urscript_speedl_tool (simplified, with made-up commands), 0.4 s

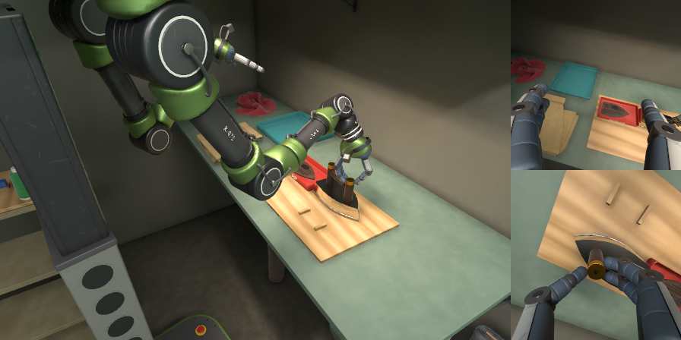R 276 604 851, -1 100 0, -88 -1 47, 23, tips 0 -21 145, 12 19 146, -12 20 146. L -44 312 1139, 65 58 50, 61 -1 -79, 126, tips 0 75 145, 12 -74 147, -12 -74 147. Base. Camera 1646, -2 55 84, 100 4 0

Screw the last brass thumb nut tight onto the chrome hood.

right: speedl(in_tool([-0.005, 0.001, 0.000, 0.00, 0.01, -1.94]), a=5)
right: rq_move(222)
right: set_thumb([0.000, 0.005, 0.003])
right: set_index([0.000, -0.011, 0.000])
right: set_middle([0.000, -0.010, 0.000])
left: speedl(in_tool([0.000, 0.000, 0.000, 0.00, 0.00, 0.00]), a=5)
left: rq_move(0)
left: set_thumb([0.000, 0.000, 0.000])
left: set_index([0.000, 0.000, 0.000])
left: set_middle([0.000, 0.000, 0.000])
set_base([0.000, 0.000, 0.000])
